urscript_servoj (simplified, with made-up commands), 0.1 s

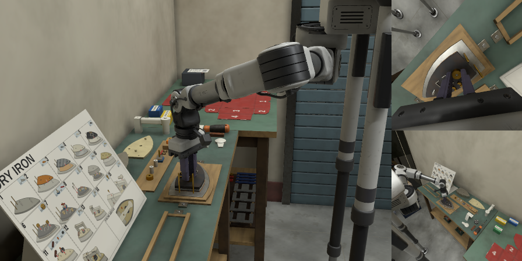R joints -79 102 109 128 92 68 162, 591 119 851, -1 0 -100, 49 87 0, 21. Torso joints 669. Base. Camera 361 1179 1399, 18 -92 -36, -98 -18 -3
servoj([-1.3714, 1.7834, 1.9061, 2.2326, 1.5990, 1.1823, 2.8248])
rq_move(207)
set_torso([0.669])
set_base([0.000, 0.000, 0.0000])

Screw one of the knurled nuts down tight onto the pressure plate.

servoj([-1.3711, 1.7840, 1.9064, 2.2326, 1.5988, 1.1818, 2.8462])
rq_move(172)
